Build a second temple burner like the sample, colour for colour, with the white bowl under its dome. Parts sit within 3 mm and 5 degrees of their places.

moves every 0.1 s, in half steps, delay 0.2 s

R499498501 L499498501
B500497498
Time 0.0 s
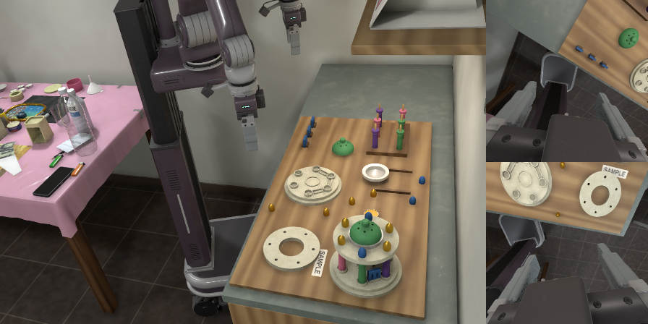C535 R483662502500600499503499400094e467552545 L521659626500600500503500400094e484551654

B501489491
B501478482
B502467473
L498500491 B502457466
B502450460
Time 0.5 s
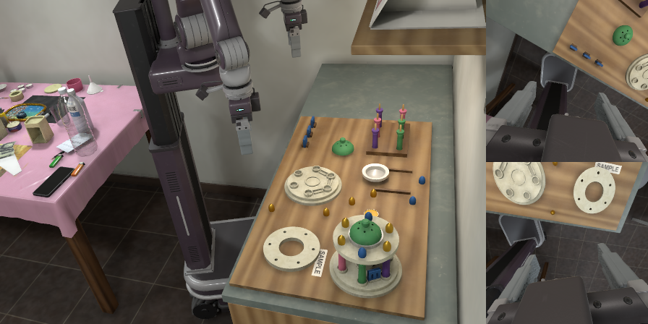C535 R479662496500600499500499400094e465552540 L522659618500600499500499400094e485551648

B502444455
B502440452
B502439451
B502441453
B502445455
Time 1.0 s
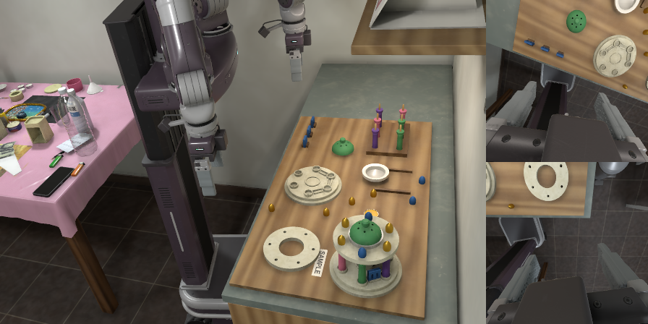C535 R460662465500600499486499401094e452552510 L520659580500600500486500401094e488551614

B502450460
B502457465
B501466472
B501477481
B501487490
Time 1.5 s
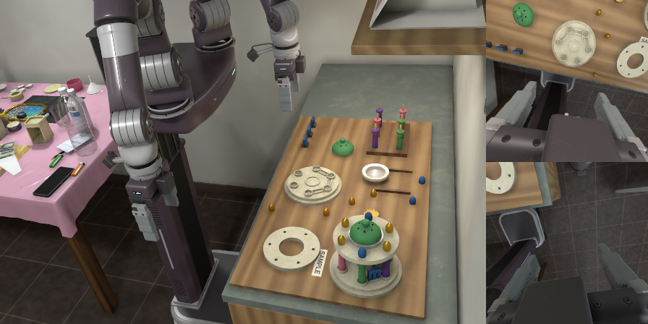C535 R434662434500600500471500404094e433552481 L511659539500600500471500404094e485551578

hold
hold
hold
hold
hold
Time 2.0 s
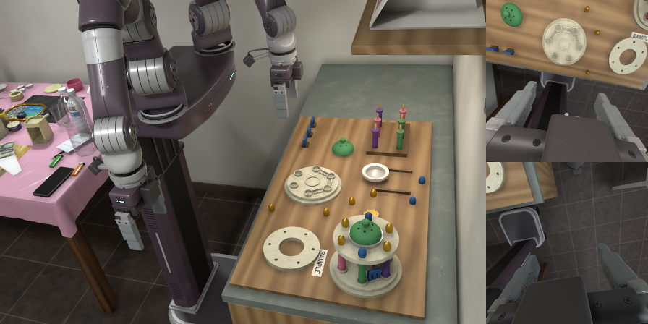C535 R428662429500600499467499406094e428552475 L508659531500600500467500405094e484551570

R497502497 L497500497
R500506503e500508500 L500508503e500508500
R501518507e501522501 L501522507e500522500
R500534506e499538499 L501536507e500538500
R500548503e500548494 L500548503e502546496
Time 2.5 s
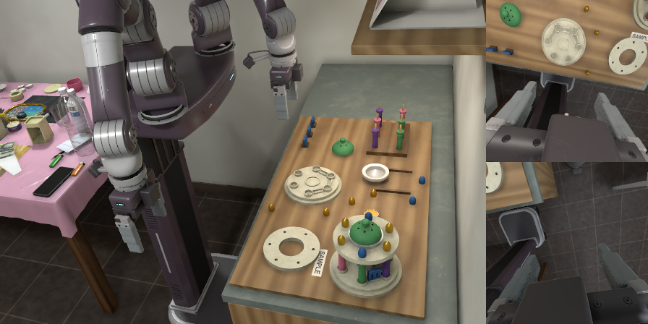C535 R428664428500600500467500406094e428553474 L508660530500600500467500406094e484551569

R499552501e499550493 L499552501e503548494
R500544500e500546497 L499546501e500544497
R499542501e499542499 L499542501e500542500
R500540503e500542500 L500540503e500542500
R500540506e500542500 L500540503e500542500
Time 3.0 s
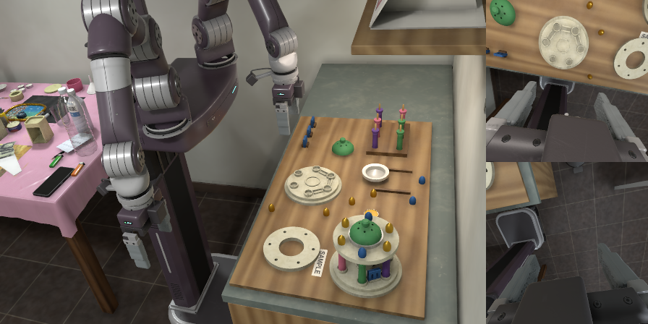C535 R428676428500600500467500406094e428564473 L508673530500600500467500406094e484563569

R500536503e500542500 L500538503e499542501
R499538501e500542500 L500540503e499542501
R499538501e500542500 L499538501e499542501
R500530503e500538506 L499530501e496536504
R500516503e500524506 L500516503e497524506
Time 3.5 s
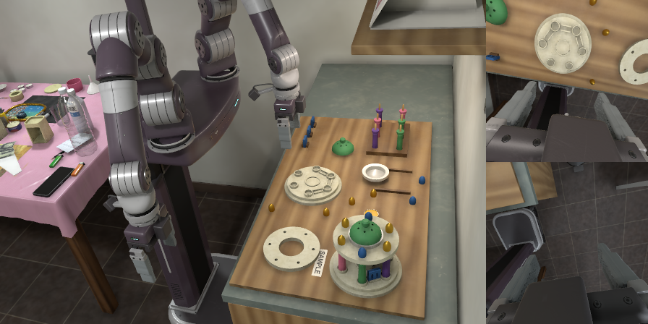C535 R428687429500600500467500406094e428576473 L508684530500600500467500406094e484574569

hold
L498498504
hold
hold
R512500511500496500500 L505498517
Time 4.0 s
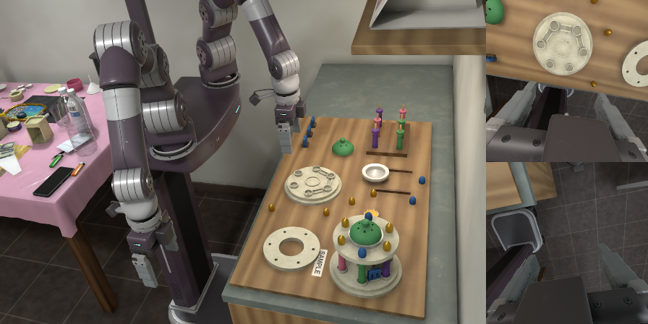C535 R428690429500600499467499406094e428580474 L508687530500600500467500406094e484579570

R529502523500492500500 L512494537
R553506541500482500500 L523492568
R576510555500474500500 L532490595500504500500
R593514564500468500500 L539488615500510500500
R603516569499464499500 L543486623500512500500
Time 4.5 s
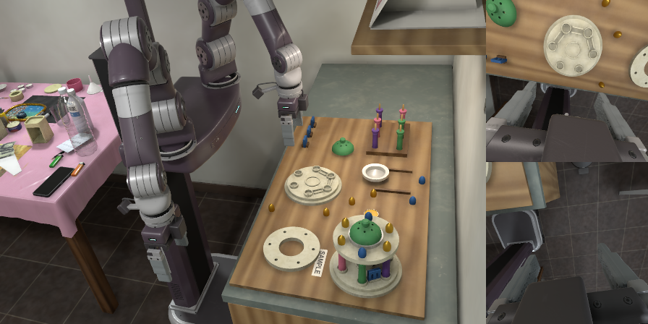C535 R436692434500600500476500403094e431580476 L511686540500600500467500406094e484577574

R607518571500460497500 L543488625501510499500
R610518568501458499460 L540488622501506499500
R610518568501456499500 L534490607503500500500
R610518565500458497500 L528492585503496500500
R611518564501458499500 L520494560504494499500
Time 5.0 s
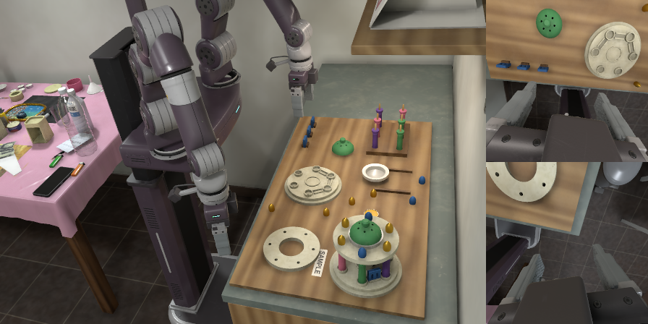C535 R464697451499600499511499401064e446579482 L522683571500600498460498408094e486572592

R614518561501460499500 L511496539503494497500
R615520558503462497500 L503498519501496499500
R616520557502464496500
R618520553502468496500
R619522551500472497500
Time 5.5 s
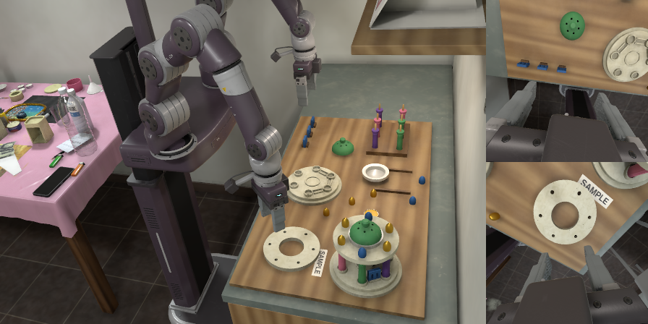C535 R493702467499600499545500411054e465584489 L526682582500600499464499407094e486571598

R621524550501476499500
R621526547501478499500
R621528544500480497500
R620530543500482497500
R614534540502486496500 L499498501
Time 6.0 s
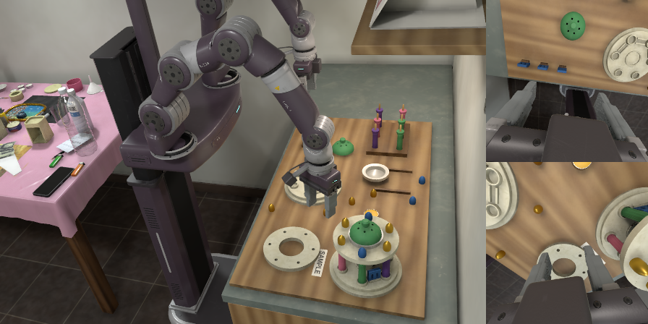C535 R525708480499600499565500424054e484595496 L526682582500600500464500407094e486571598

R607538535502488496500
R588542529500490497500
R565542522
R539536513500498497500
R518524505500498497500
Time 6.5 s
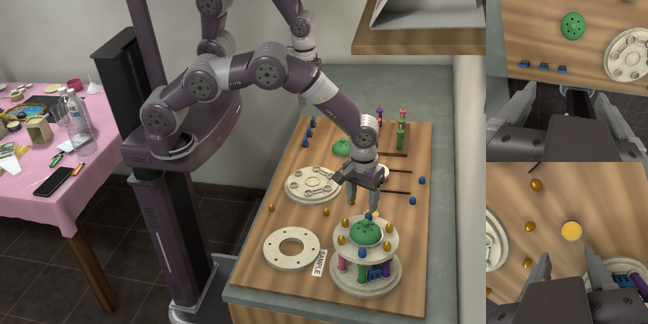C535 R550717489499600500573500431054e499614502 L526682582500600500464500407094e486571598

R504514502
R500504500
hold
hold
hold
hold
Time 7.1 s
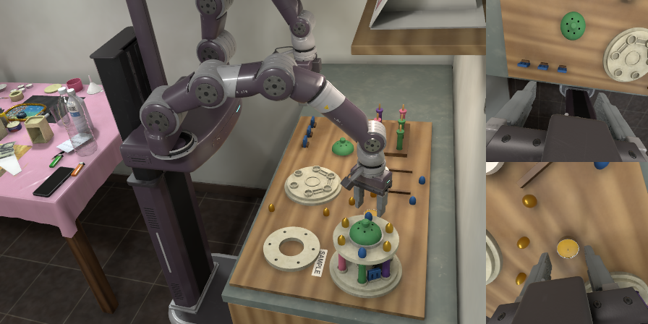C535 R556723490500600500574500433054e503623503 L526682582500600500464500407094e486571598

R497496500
hold
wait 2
R501508501
R503518503
R501524501
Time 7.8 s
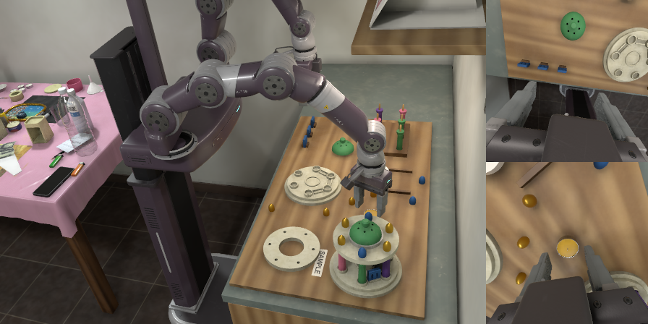C535 R556723490500600500574500433054e503622503 L526682582500600500464500407094e486571598

R500524500
R499518501
R499510501500500500480
R499504501
hold
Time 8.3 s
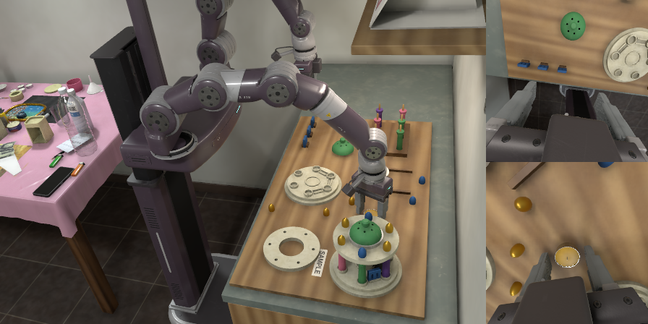C535 R556729491500600500574500433052e504627502 L526682582500600500464500407094e486571598

hold
R497498500
R497486503
R491472508
R474460528500496500500
R452454551500490500500
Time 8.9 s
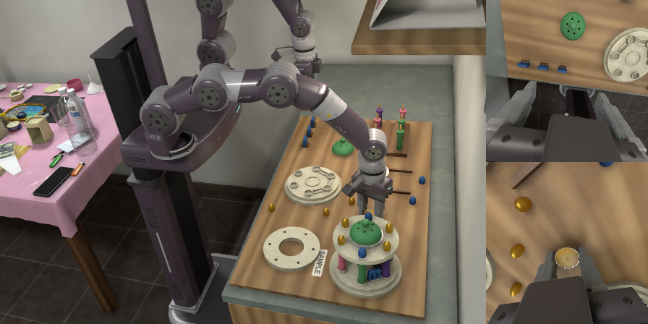C535 R556729491500600500574500433036e504627503 L526682582500600500464500407094e486571598

R435456572500484500500
R423466585500482500500
R417476591501480501500
R416482592501478501500
R419490589501476501500
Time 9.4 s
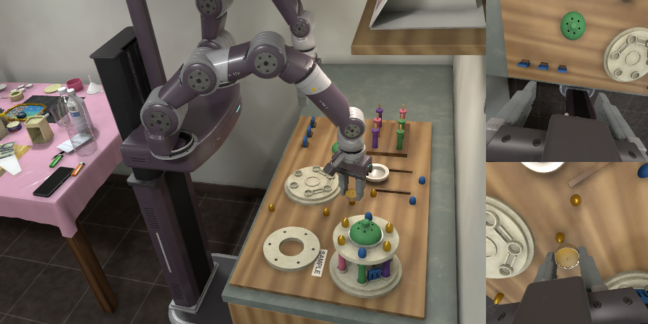C535 R544719505501600499580499440036e498609511 L526682582500600500464500407094e486571598

R425498581501476501500 L497498500
R439512566501478501500
R452522551501482501500
R472526528
R488522511501496501500
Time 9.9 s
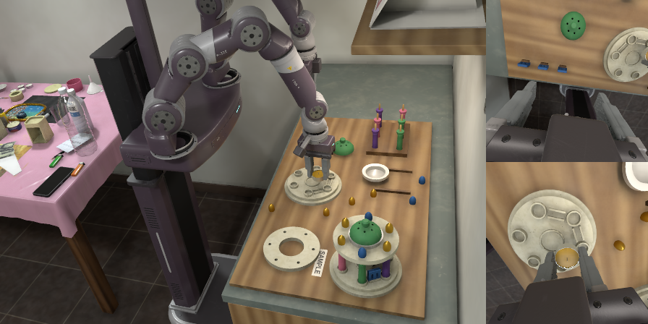C535 R525717527501600500590499457036e490600524 L526682582500600500464500407094e486571598

R494512503
hold
hold
hold
hold
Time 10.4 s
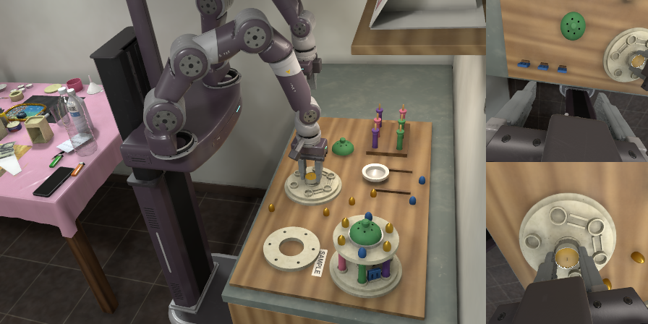C535 R521722531500600500592500462036e491602527 L526682582500600500464500407094e486571598

R503500500
R504504502
R503506503
R499506501
R497506500
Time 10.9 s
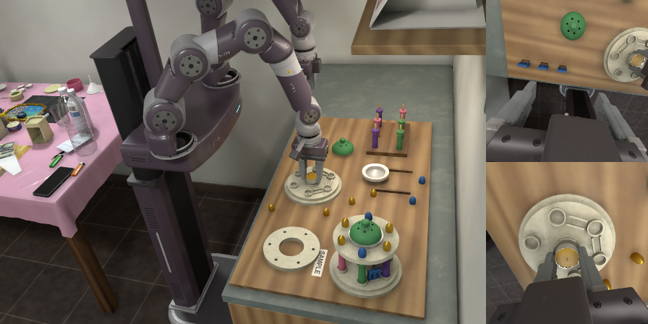C535 R522723531500600500592500462036e492603527 L526682582500600500464500407094e486571598

R497506500
R497504500
hold
hold
R499500499500500500509
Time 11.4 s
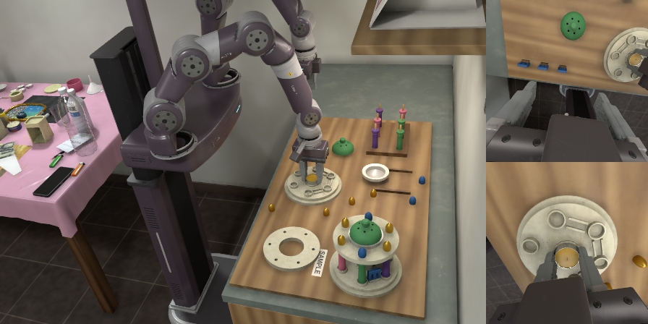C535 R522724531500600500592500462037e492604527 L526682582500600500464500407094e486571598

hold
hold
hold
R497490500 L496506501500496500500
R497478500 L496520504500488500500
R495468494499504499500 L493538507500468500500
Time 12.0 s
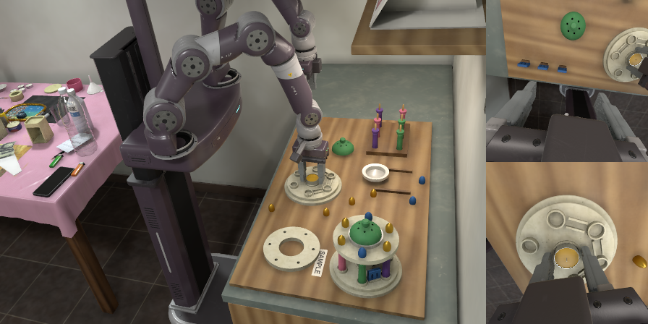C535 R522724531500600500592500462045e492605527 L526682582500600500464500407094e486571598

R487462479500512497500 L488558511500446500500
R475456458502524493500 L487568512500426500460
R462450432501540489500 L487566509501416499460
R452448414501554486540 L488562508501410499460
R448448404502564482540 L488558508499408499470
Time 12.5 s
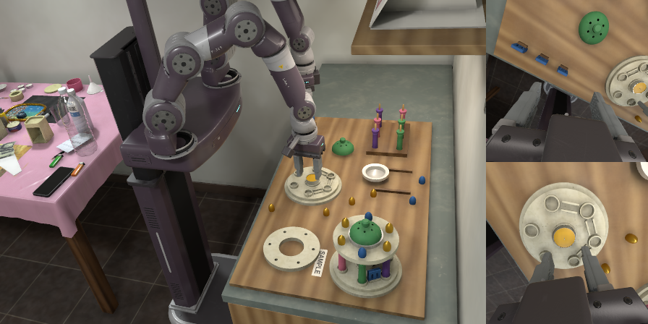C535 R520716527503600500588498453045e487597524 L524694584499600500500500400080e495576595

R446450398503572479540 L490558509499408499500
R444452397501578477519 L491556508501412499500
R444452397501580477500e436456456 L493554507501422499500e523522490
R445452394501580477500 L494548505500434500500
R443454389501578477500 L496540504499452499500
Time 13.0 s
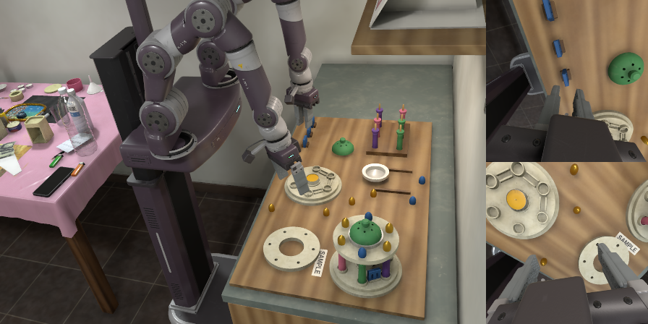C535 R506702500522597495539486409094e470583510 L522712586499600500578501438024e507586592

R442456391500572479500 L497528503499468499500
R446460401498562483500 L496516501500482500500
R453466418498550489500 Le516504494
R464476439498536491500 L499500501
R475484458497522494500
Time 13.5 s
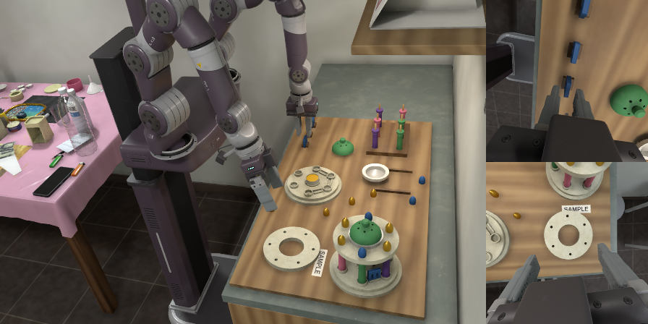C535 R494691476531593480480486403094e452574504 L522720587500600500594500467024e512594591

R486492475499512499500
R492496488
hold
R496498498
hold
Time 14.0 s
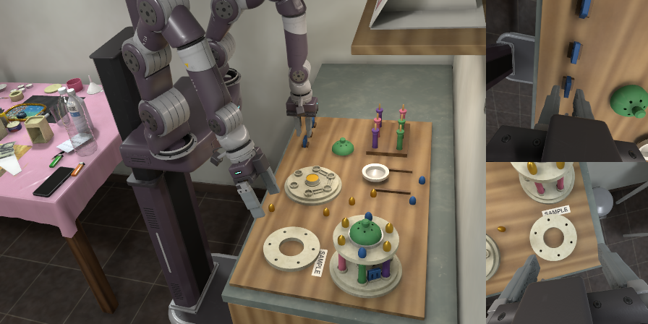C535 R489688467530591473461487409094e448573503 L522720587499600500594500467024e512594591

L500504500
L500514497
L500522497
L497524500
L499520501499502499500
